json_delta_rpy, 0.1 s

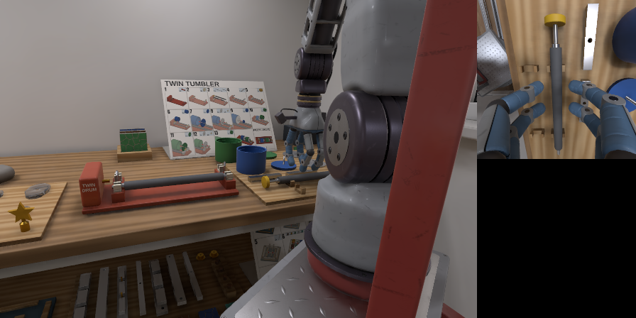R 524 -258 68, 0 1 -100, 87 -49 -1, 35, tips 18 -26 147, 18 26 146, -18 26 146, -18 -25 147. Base. Camera 205 420 290, 60 -75 -28, -78 -63 3

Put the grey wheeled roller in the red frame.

{}
